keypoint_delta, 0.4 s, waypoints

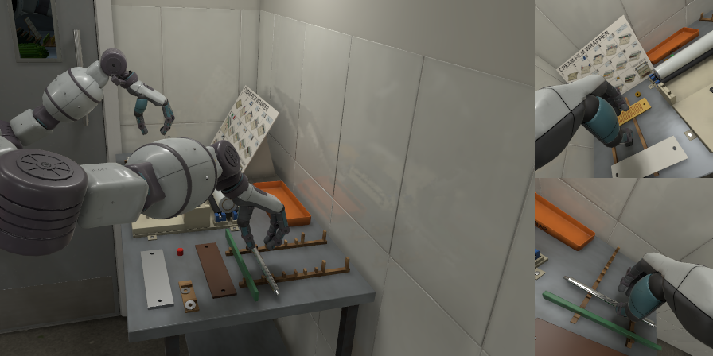R 13 603 1023, 1 100 -1, 96 0 29, 25, tips 22 35 153, 33 81 155, 9 81 154. L -363 505 1575, 0 100 0, -95 0 -30, 41, tips 21 -28 153, 33 -89 154, 9 -89 154. Base. Camera 1476, 2 39 92, 100 -5 0

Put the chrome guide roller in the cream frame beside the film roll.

R500548499501499499501499500t500500500i500500499m500500500 L500500500505501502496501499t500500500i500501500 B500500500
